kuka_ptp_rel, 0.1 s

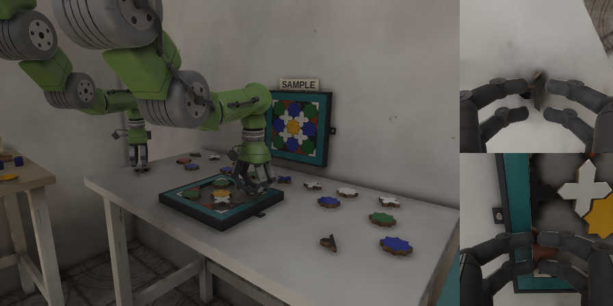R joints -13 14 17 60 144 112 66, 536 -89 41, 0 0 -100, -1 100 0, 3, tips 18 -10 130, 18 9 130, -18 9 131, -18 -10 131. L joints 30 14 18 56 34 -107 -121, 487 427 24, 0 0 -100, 58 81 0, 17, tips 18 16 130, 18 -17 130, -18 -16 130, -18 16 130. Torso joints 843. Base. Camera -76 -592 362, 70 67 -25, 69 -72 -1

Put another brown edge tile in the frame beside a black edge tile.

R: PTP_REL {A1 -0.05, A2 0.11, A3 -0.15, A4 -0.14, A5 0.13, A6 -0.25, A7 0.18}
R: GRIP(0.0)
L: PTP_REL {A1 -0.07, A2 0.36, A3 -0.34, A4 -0.39, A5 -0.24, A6 0.50, A7 -0.17}
